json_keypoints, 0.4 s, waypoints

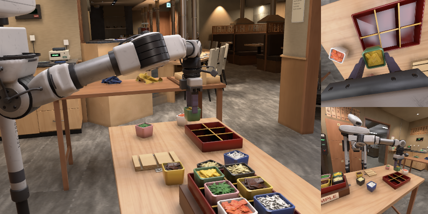R 722 365 113, 0 -1 -100, 22 -98 0, 56. Base. Camera 631 -796 405, -3 97 -24, 100 2 -3
{"arm": {"points": [722.0, 366.0, 233.0, 713.5, 402.2, 112.8, 730.1, 328.5, 113.2]}, "base": [0.0, 0.0, 0.000]}

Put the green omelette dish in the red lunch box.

{"arm": {"points": [737.1, 377.1, 229.0, 730.2, 411.5, 108.8, 745.8, 341.8, 109.2]}, "base": [0.0, -0.1, 0.000]}
